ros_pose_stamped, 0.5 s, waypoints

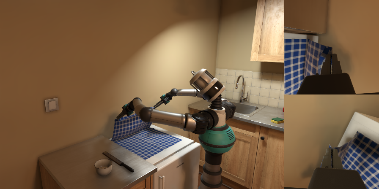R 654 -147 228, 70 28 -66, -61 -24 -76, 2. L 651 268 231, 74 18 -65, 63 17 76, 2. Camera -546 1141 779, 71 -66 -24, -68 -73 0
right_pose: {position: {x: 0.6536, y: -0.1467, z: 0.2278}, orientation: {x: -0.751, y: 0.513, z: -0.234, w: 0.343}}
right_gripper: {position: 0.0023}
left_pose: {position: {x: 0.6508, y: 0.2680, z: 0.2313}, orientation: {x: 0.555, y: 0.720, z: 0.326, w: 0.261}}
left_gripper: {position: 0.0019}

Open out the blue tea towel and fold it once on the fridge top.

right_pose: {position: {x: 0.4961, y: -0.1470, z: 0.1379}, orientation: {x: -0.751, y: 0.639, z: -0.080, w: 0.147}}
right_gripper: {position: 0.0000}
left_pose: {position: {x: 0.4951, y: 0.2672, z: 0.1385}, orientation: {x: 0.647, y: 0.743, z: 0.141, w: 0.095}}
left_gripper: {position: 0.0000}
